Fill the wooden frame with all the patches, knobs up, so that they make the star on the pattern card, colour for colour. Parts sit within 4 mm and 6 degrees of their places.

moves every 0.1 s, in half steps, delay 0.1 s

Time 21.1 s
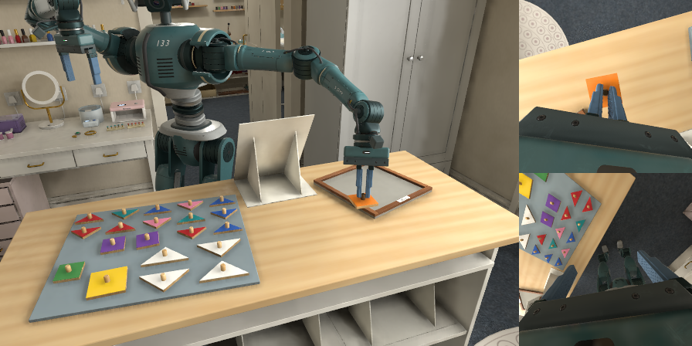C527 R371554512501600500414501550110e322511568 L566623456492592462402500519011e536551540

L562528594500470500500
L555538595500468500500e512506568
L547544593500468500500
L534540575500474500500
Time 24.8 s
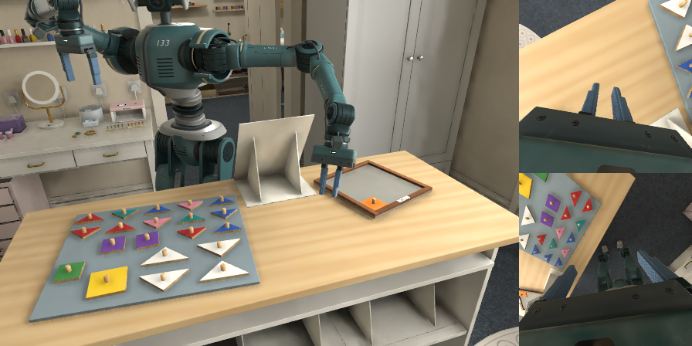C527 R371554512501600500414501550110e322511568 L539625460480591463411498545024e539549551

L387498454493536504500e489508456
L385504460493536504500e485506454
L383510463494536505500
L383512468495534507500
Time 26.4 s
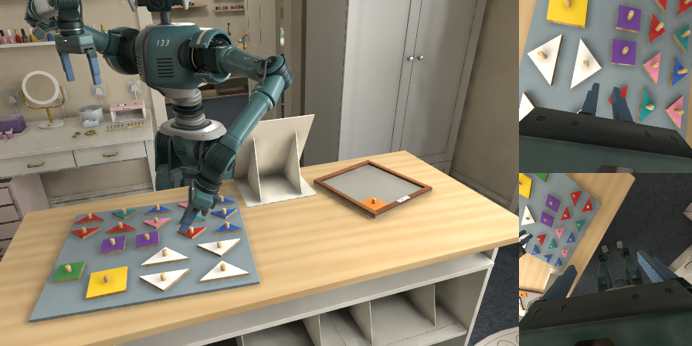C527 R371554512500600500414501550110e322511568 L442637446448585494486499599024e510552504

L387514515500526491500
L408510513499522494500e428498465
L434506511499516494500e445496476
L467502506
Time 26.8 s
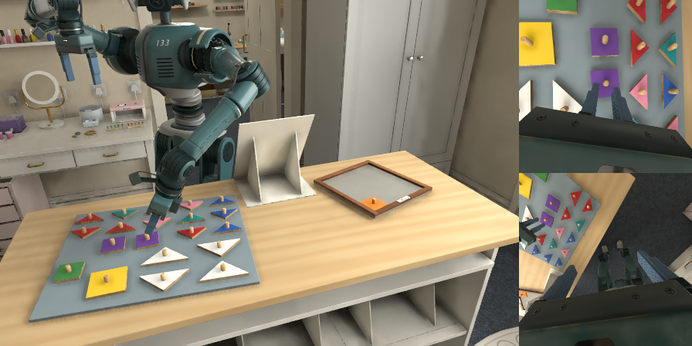C527 R371554512501600500414501550110e322511568 L421640449452588503503499600024e494554494

hold
hold
hold
hold
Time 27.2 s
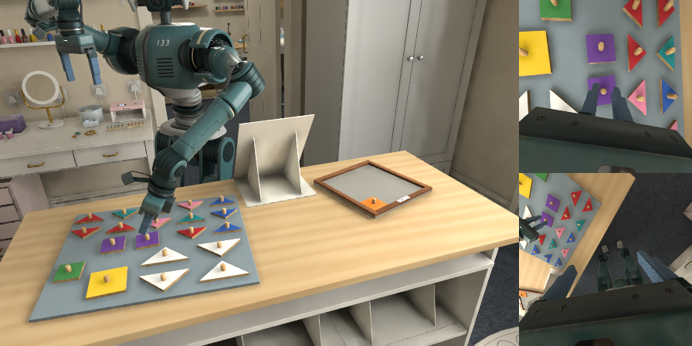C527 R371554512501600500414501550110e322511568 L418640449454589503505499600024e490553493

L500512500
L499524498501502502500
L499528498
L500522500500500500476
L498510501
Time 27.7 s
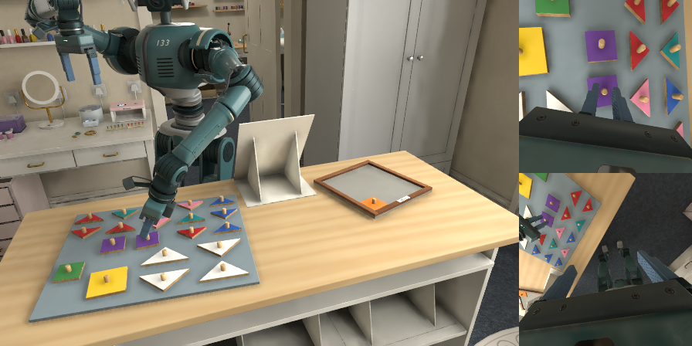C527 R371554512501600500414501550110e322511568 L418644449453588504506498600024e489556493

hold
hold
L499494498
L499470498
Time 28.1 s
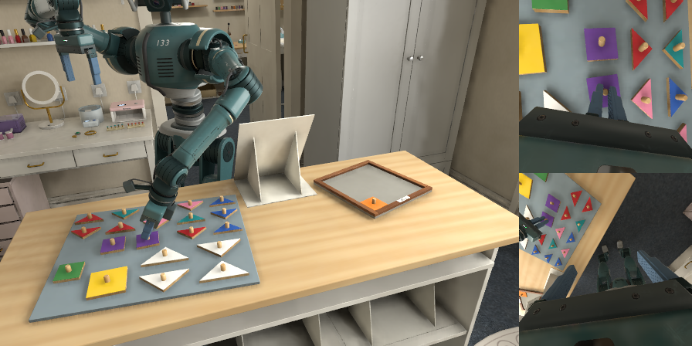C527 R371554512501600500414501550110e322511568 L418645449453588504506499600011e488557493

L500450500
L500460500
L503486501
L500498500
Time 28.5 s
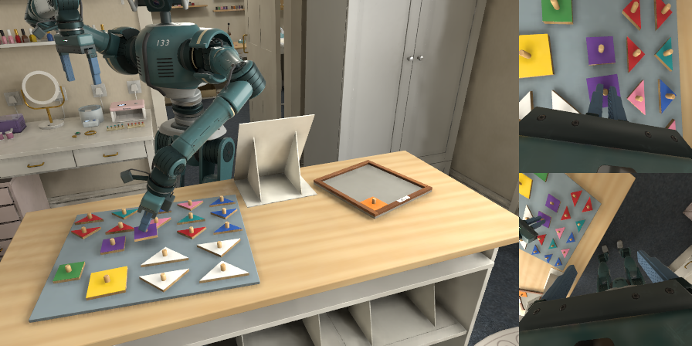C527 R371554512501600500414501550110e322511568 L418638449453588503506499600011e491553493

hold
L504500500
L530498502
L560498503
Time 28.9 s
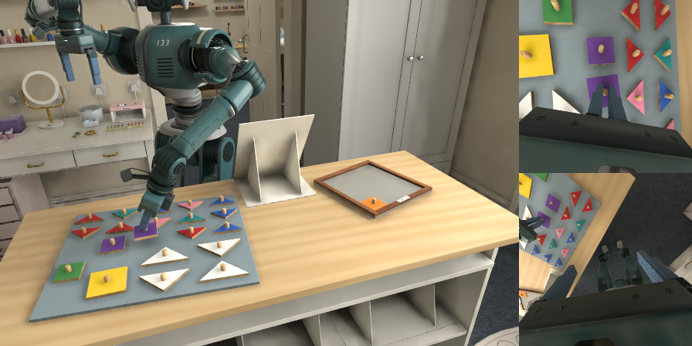C527 R371554512501600500414501550110e322511568 L418638449453588504506499600011e491553493

L589494506
L605494507
L612492508
L613494510
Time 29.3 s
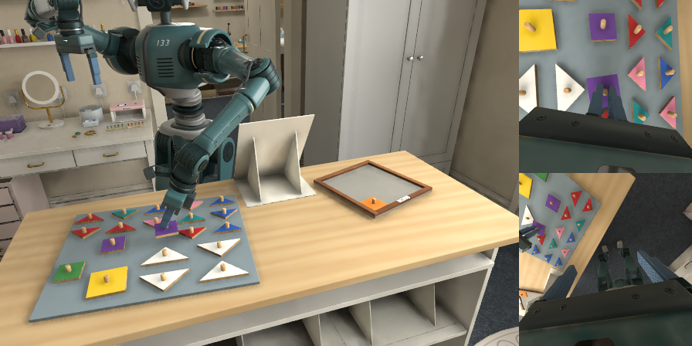C527 R371554512501600500414501550110e322511568 L435637450453588503505499600011e503552499

L615494513
L613494514
L613494514
L611494515
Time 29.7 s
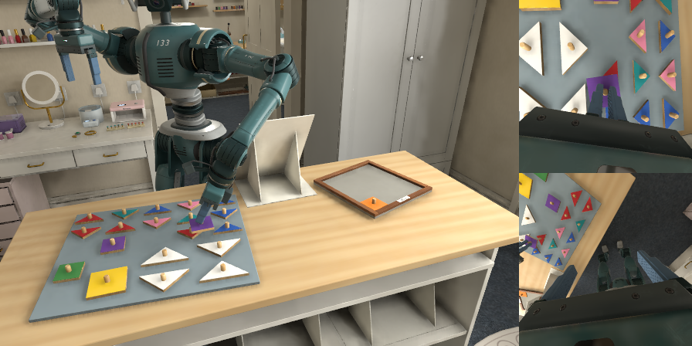C527 R371554512501600500414501550110e322511568 L458635453453588503506499600011e516552509

L612492517
L611492520
L613492523
L609492525
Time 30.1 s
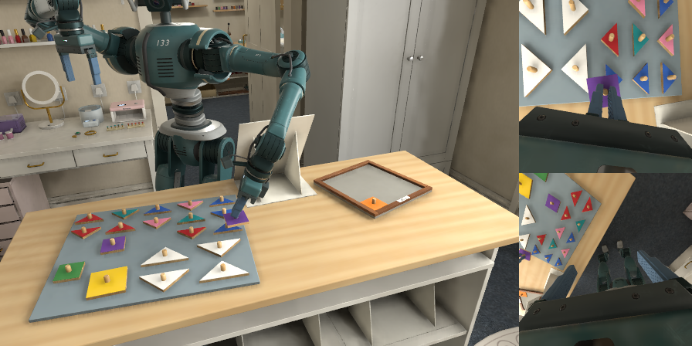C527 R371554512501600500414501550110e322511568 L479634456453588503506499600011e525551519

L608492528
L610492531
L608492535e519502537
L605494538e518506536
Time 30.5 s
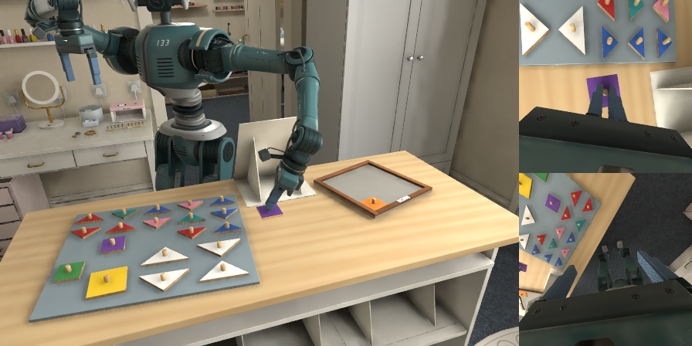C527 R371554512501600500414501550110e322511568 L505632462452588503506500600011e531550527

Re502504499 L602494542e517506534
L602494547502498499500e512502532
L600496555
L594500562500496500500
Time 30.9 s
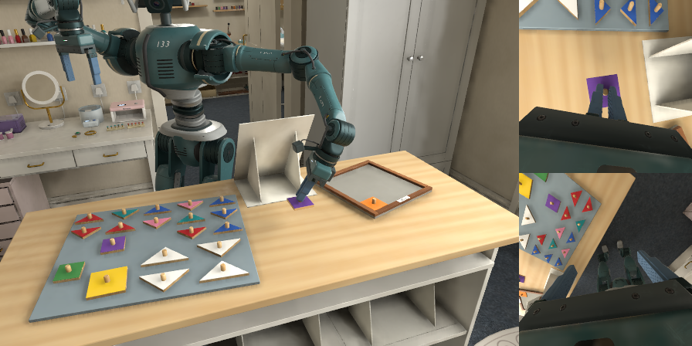C527 R371554512501600500414501550110e323512568 L526631471452588503505500600011e534551535

L589502569500494500500
L583502574500492500500
L577506584502490499500e515504555
L567510592502488499500
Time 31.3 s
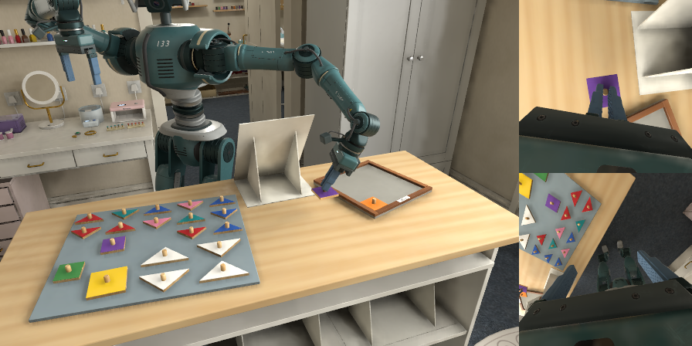C527 R371554512501600500414501550110e322511568 L545631484452588501501500600011e537550543

L552514597500486500500
L539516603500484500500
L523518607500482500500
L511518605500480500500
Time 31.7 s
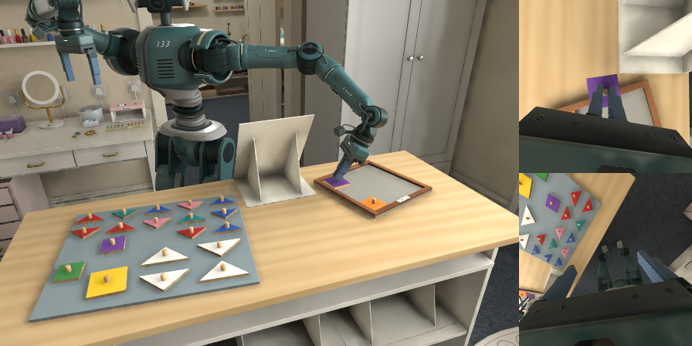C527 R371554512501600500414501550110e323512568 L556634504452588496491500600011e540550557

L502514587500482500500
L496510563500486500500
L497506533
hold
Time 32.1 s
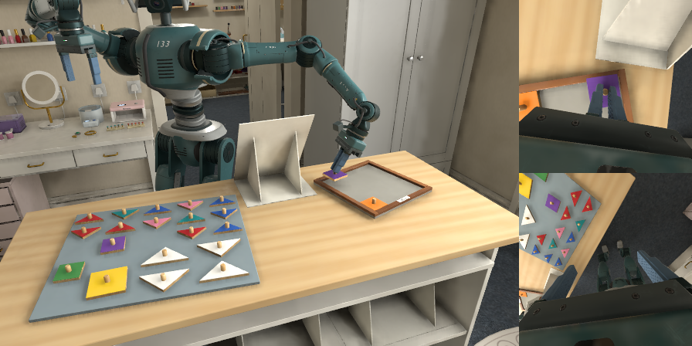C527 R371554512501600500414501550110e323512568 L557637521453588490480500598011e540547574

hold
L499500498
L500502500
L500518500
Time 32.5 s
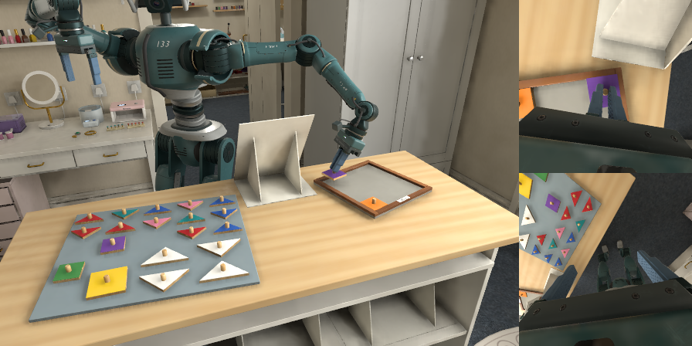C527 R371554512501600500414501550110e323512568 L557637524453588490478500598011e540547575

Re499500498 L501534502e501528497
L500536500
L500526500
L496516502
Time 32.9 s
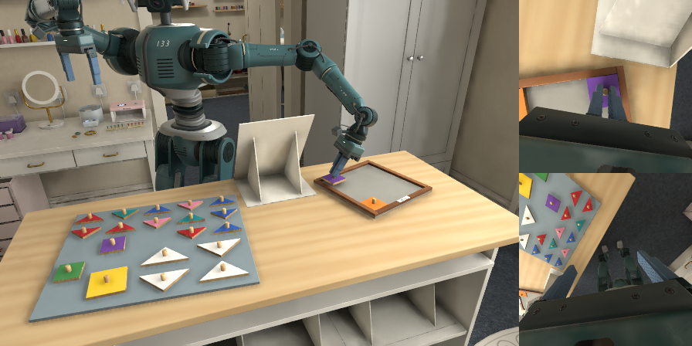C527 R371554512501600500414501550110e322512568 L557643524453588490478500598011e540552574

L495510503
L495506503
L498504501500500500513
hold
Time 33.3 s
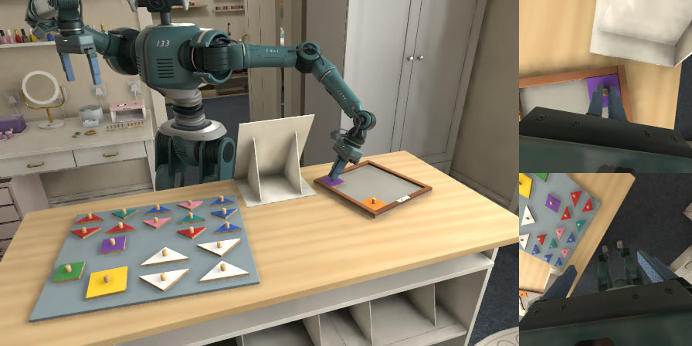C527 R371554512501600500414501550110e322512568 L556645524453588490478500598011e540553574

hold
hold
hold
hold
L499478498
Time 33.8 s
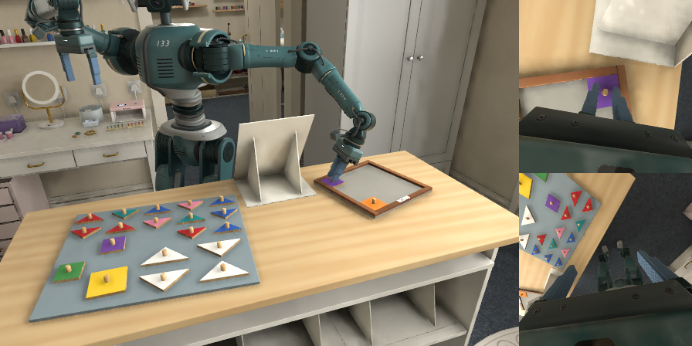C527 R371554512501600500414501550110e322512568 L556645524453588490478500598024e540553574

L500460496
L506462472499502503500
L511476443
L506478410500502504500
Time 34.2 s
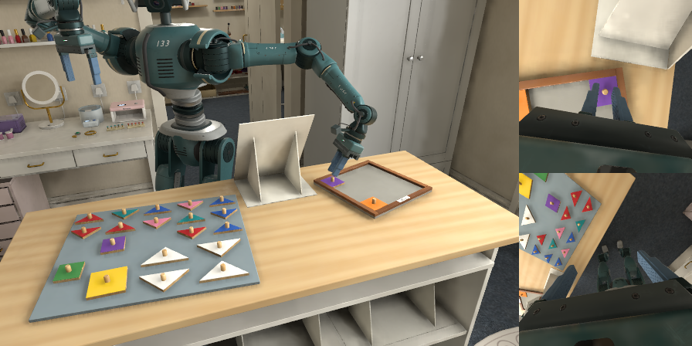C527 R371554512501600500414501550110e322512568 L557640522453587490478500598024e540550574

L496474394500502504500
L478470390
L464470395
L448472398499500498500
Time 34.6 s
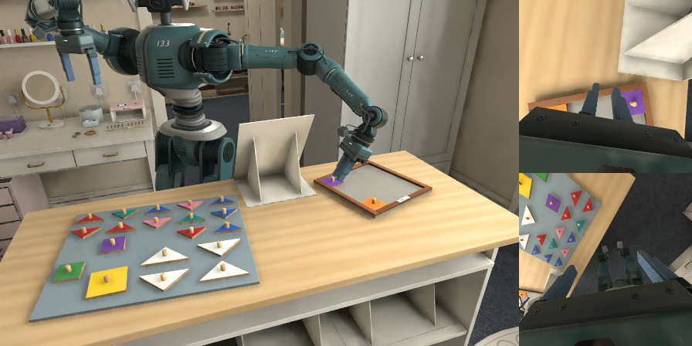C527 R371554512501600500414501550110e322512568 L556634502450586490480499598024e540552558

L437476404
L429484413501498497500
L421488417
L414494420499498498500
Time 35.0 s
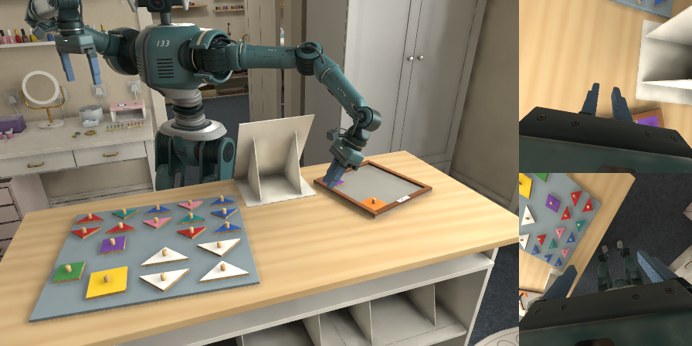C527 R371554512501600500414501550110e322512568 L544629482451587491480499598024e538549547

L411500427498496496500e487504466
L406504434500494496500e489506465
L403508437501492497500
L401512443500492496500
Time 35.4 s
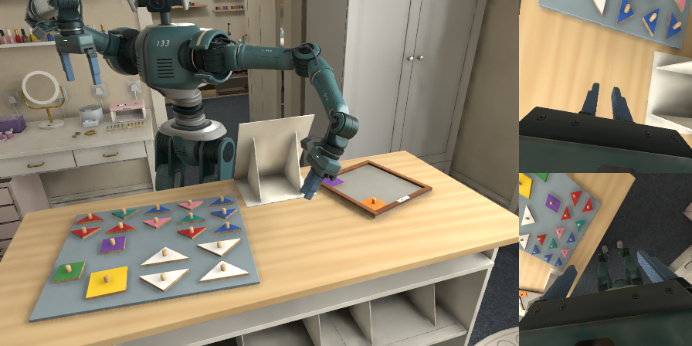C527 R371554512501600500414501550110e322511568 L525629467454588490477499597024e536550539

L399516444500490496500
L399516448500488496500
L398518453502488495500
L394518455501486493500
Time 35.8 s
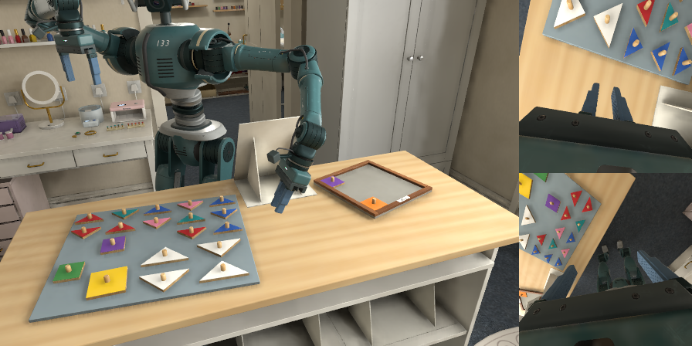C527 R371554512501600500414501550110e322511568 L504632455457590488470499595024e532550529

L395516457503486492500
L394514460503484492500
L392514461503484492500
L393516462504482491500e443502437
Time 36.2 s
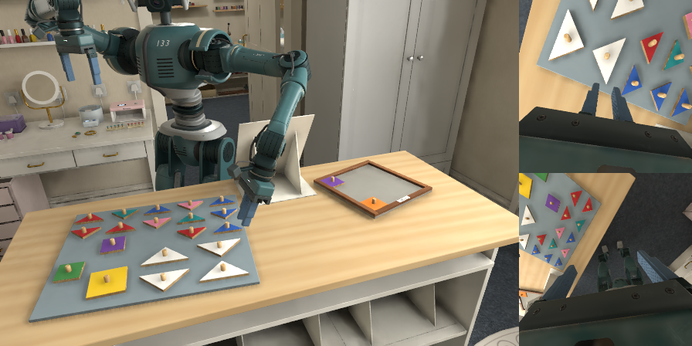C527 R371554512500600500414501550110e322511568 L482635446464592486461499592024e524552518

L393514462504482491500e432500433
L391510463504482491500e421498433
L391512466506480490500e415504438
L394512469508480489500e405508441
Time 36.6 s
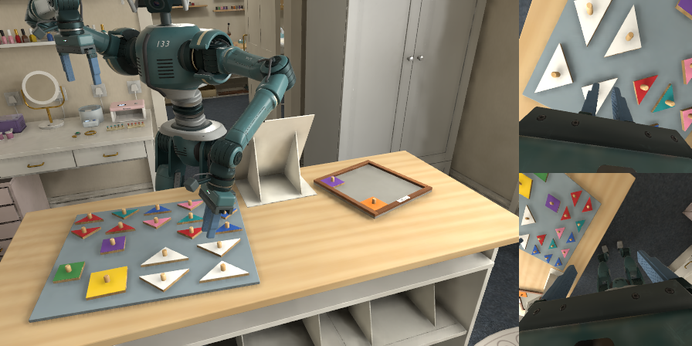C527 R371554512501600500414501550110e322511568 L460638438473595485449499586024e510553504

L397510470508482489500e399506448
L413504475504484491500e409502459
L437504483504488494500e430506473
L468502490
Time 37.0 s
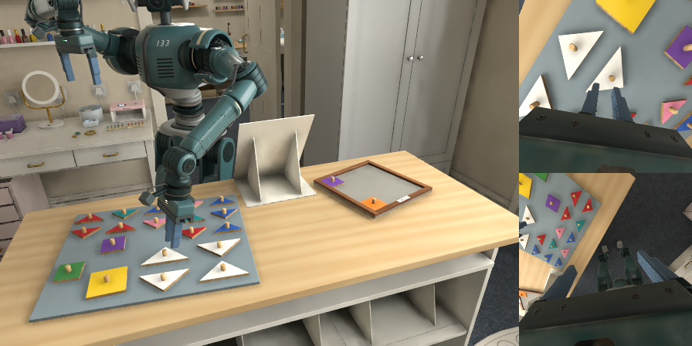C527 R371554512501600500414501550110e322511568 L439640432482597487438499579024e490554493

L489502497500498500500
hold
hold
hold
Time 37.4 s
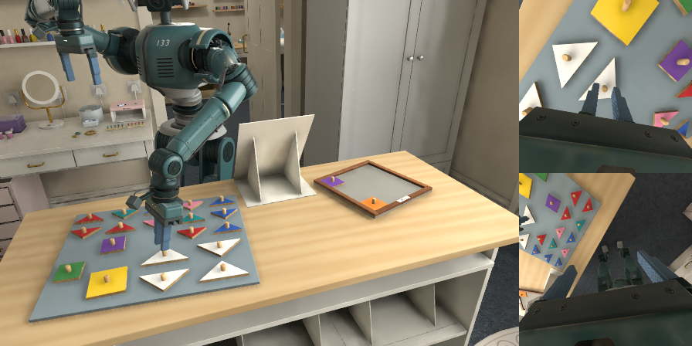C527 R371554512500600500414501550110e322511568 L435640431483598487436499577024e485554491

hold
L500512500
L500524500
L500528500
L500522500500500500477
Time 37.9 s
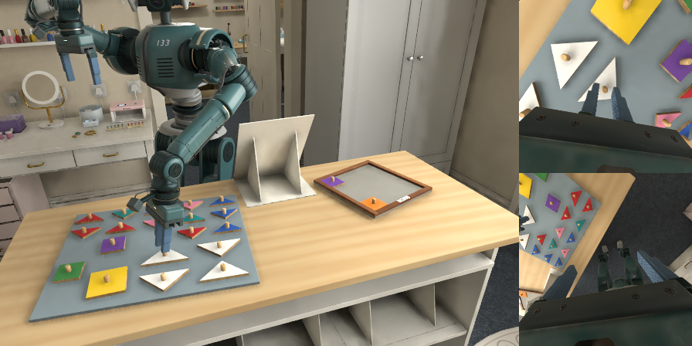C527 R371554512501600500414501550110e322511568 L435643431483598487436499577024e485556491

hold
hold
hold
L500494500
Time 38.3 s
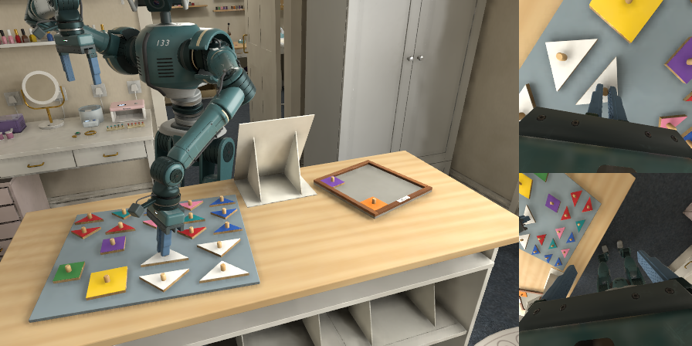C527 R371554512501600500414501550110e322511568 L435645431483598487436499577011e484557491

L500472500
L500450500
L499460498
L500484500
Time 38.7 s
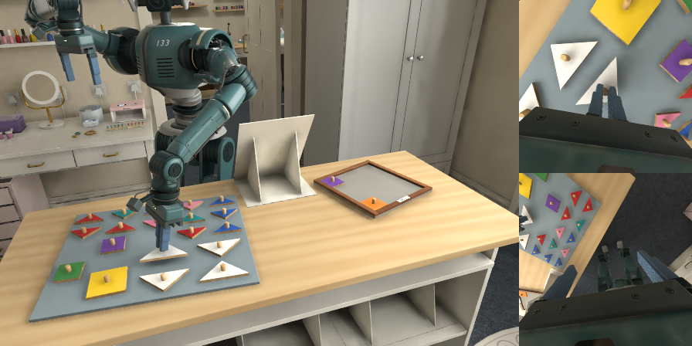C527 R371554512501600500414501550110e322511568 L435640431483598487436499577010e486554491

hold
hold
L529498508500508500500
L561496518500514500500
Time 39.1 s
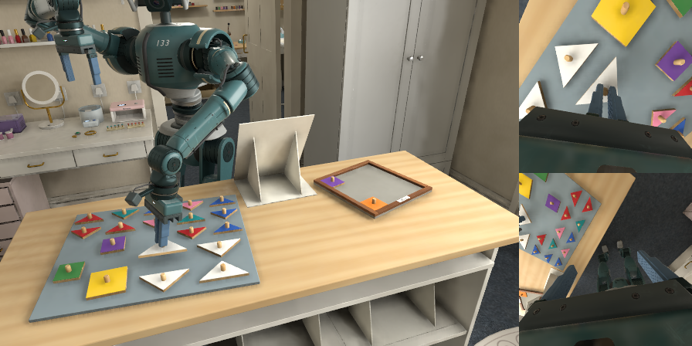C527 R371554512501600500414501550110e322511568 L435638431483598487436499577010e486554491

L590496526500520500500
L601496531502526499500
L608494535502528499500
L606494536500526500500
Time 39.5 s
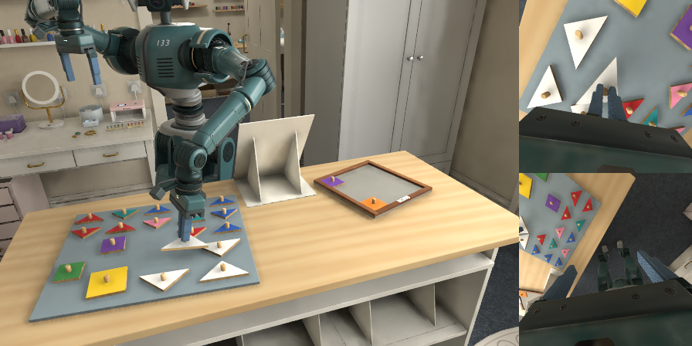C527 R371554512501600500414501550110e322511568 L451637436482598490447499585010e500552497

L609496538500526500500
L610496540502528499500
L608494539502528499500
L605494538500526500500
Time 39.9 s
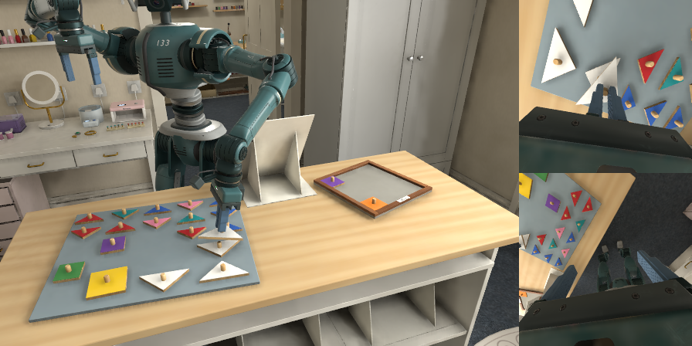C527 R371554512501600500414501550110e322511568 L474636444480598493465499594010e515552508

L607496542500526500500
L607496542502526499500
L607494542502526499500
L606494545500526500500
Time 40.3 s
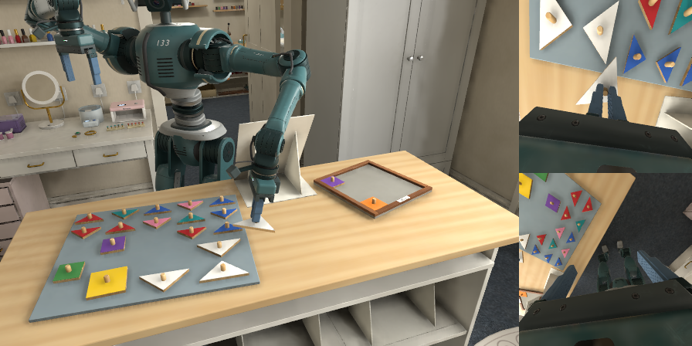C527 R371554512501600500414501550110e322511568 L496635452479598497483499599010e526551520

L605496547500526500500
L606496549499526498500e525500550
L602496551501526497500e521504545
L602494554502526499500e517504543
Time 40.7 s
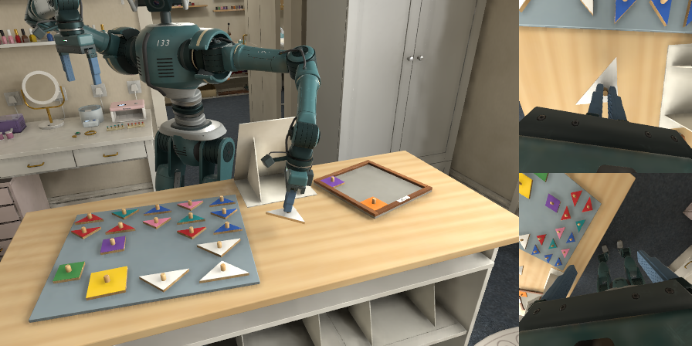C527 R371554512501600500414501550110e322512568 L517634462479598501502500600010e532550530

L601494556500526500500
L597496558500524500500
L598498564500524500500
L594500569500524500500
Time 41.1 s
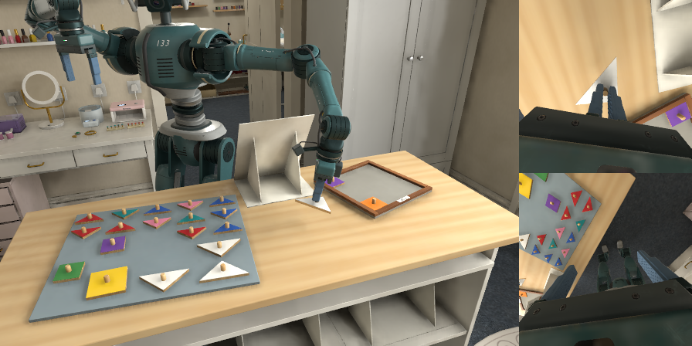C527 R371554512501600500414501550110e322511568 L538633473479598504520500598010e536550539

L588504576500524500500e512506541
L580508583502522499500
L571514587500520500500
L563518589500520500500
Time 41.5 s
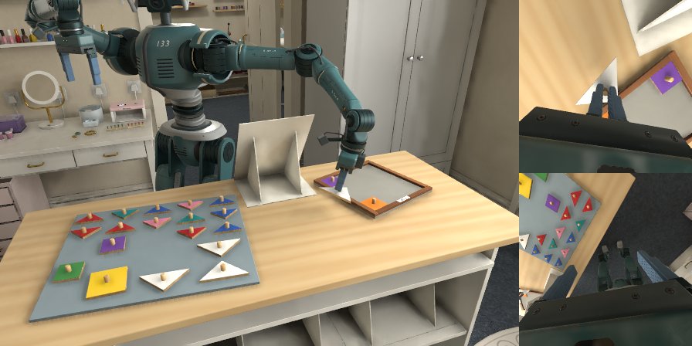C527 R371554512501600500414501550110e322512568 L557634489479598507536501593010e538551547

L553516576500516500500
L537512555500510500500
L519506528
L507502510502502499500e500506504
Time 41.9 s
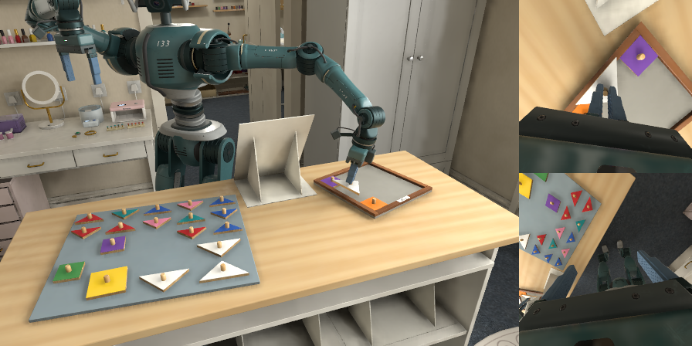C527 R371554512501600500414501550110e322512568 L567638504480598509546501589010e540551555

hold
hold
hold
L499520498
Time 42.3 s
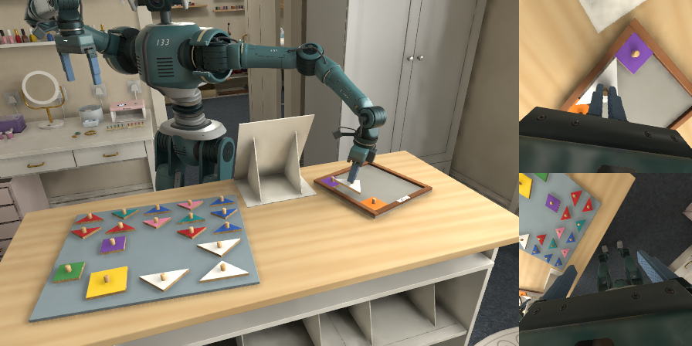C527 R371554512501600500414501550110e322511568 L568638506480598510547501588010e540551555

L498538501
L500538500
L501524502
L500512500
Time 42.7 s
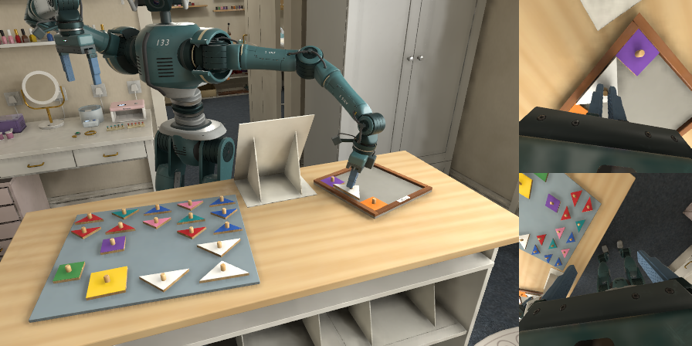C527 R371554512501600500414501550110e322511568 L568644506480597510547501588010e539554553

L496508497
L496506497
L499504498500500500513
L500502500
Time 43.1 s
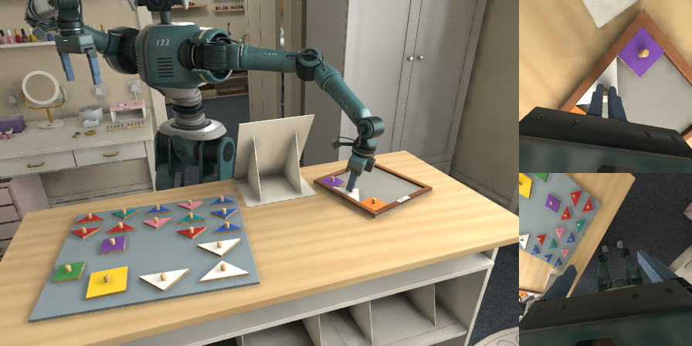C527 R371554512501600500414501550110e322511568 L568646505480598510547501588010e539555552

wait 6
L501500502
hold
hold
hold
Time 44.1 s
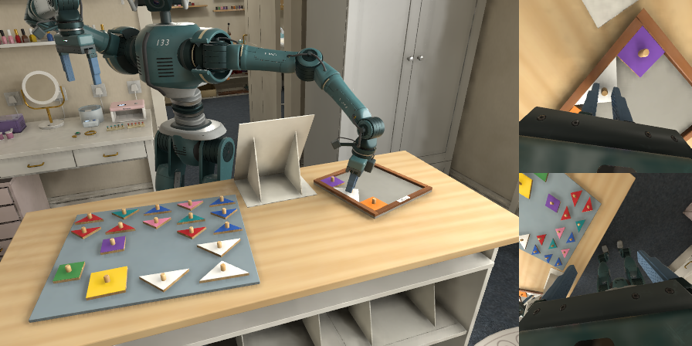C527 R371554512501600500414501550110e322511568 L568646506480598510547501588023e539555552

L500478500
L496460497499500503500
L477456482502498504500
L456464462502496504500
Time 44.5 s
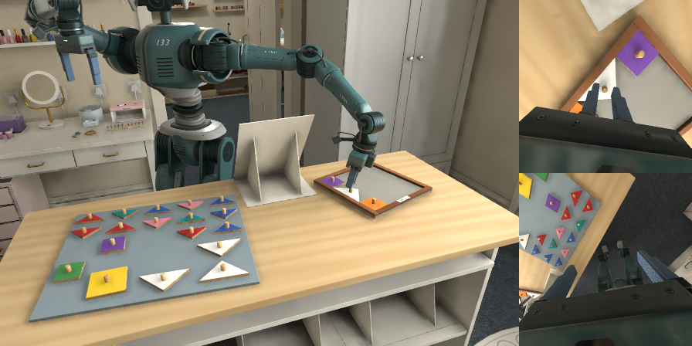C527 R371554512501600500414501550110e322511568 L567641505479597510547501588023e539553553

L433466444503494505500e499492489
L416466437504492507500
L405466436505492509500
L400472441504494507500
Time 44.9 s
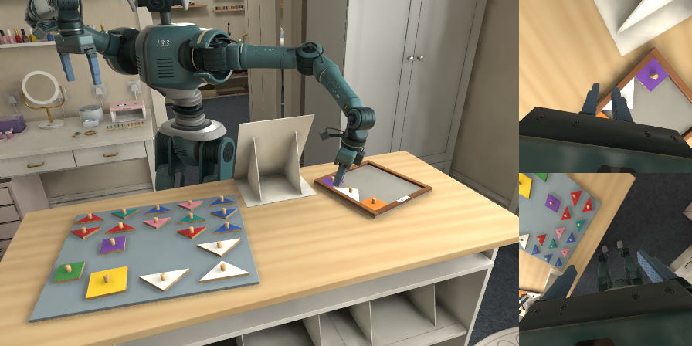C527 R371554512501600500414501550110e322512568 L553633494475596511543501590023e539550552

L398478445502494508500
L393482449502494508500
L390488455502494508500
L390492460503494505500
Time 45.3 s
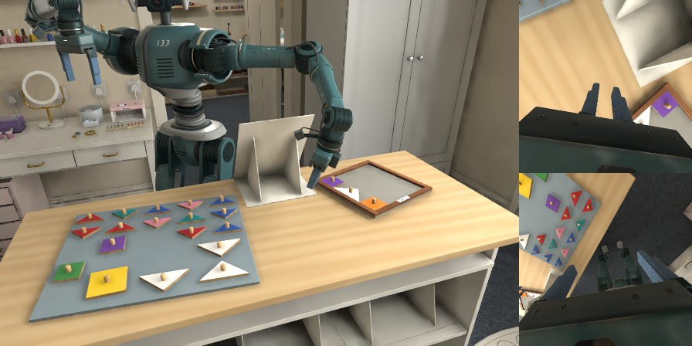C527 R371554512500600500414501550110e322511568 L531629483470595512539501592023e538549546

L387496463503494505500e490506467
L387500468500494504500e486506469
L389502471500496504500e487506466
L384504476500496504500
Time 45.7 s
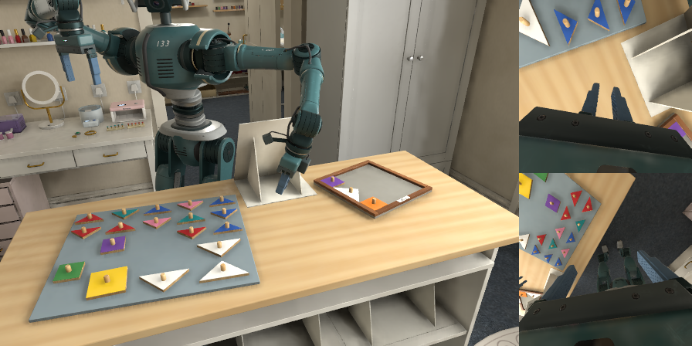C527 R371554512501600500414501550110e322512568 L508628476467594512535500594023e536549539

L386508479502494504500
L384510480501494502500
L385512482501494502500
L384512485499494503500
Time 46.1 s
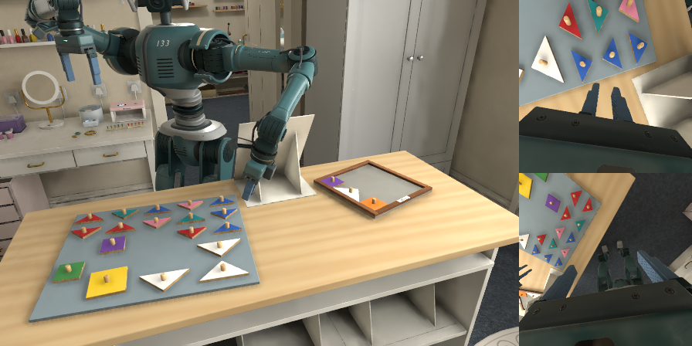C527 R371554512500600500414501550110e322512568 L484630471466593512532500595023e532550530

L385512487498494501500
L384512488500494500500
L385512489500492500500e452504437
L384512492499492498500e443504437
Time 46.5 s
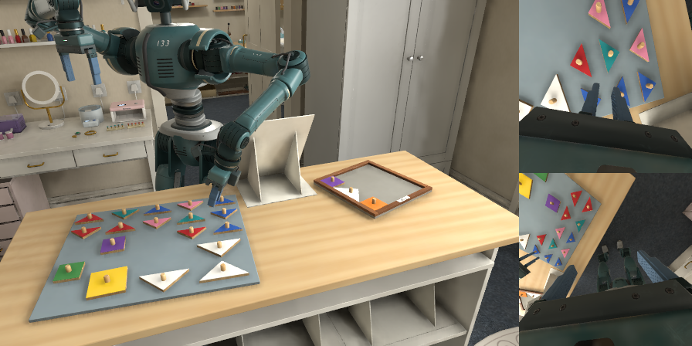C527 R371554512500600500414501550110e322512568 L460632469465593511527499596023e524551518

L385510491499492498500e440504441
L384514492499492498500e431506439
L387514490499492498500
L385512491499490498500
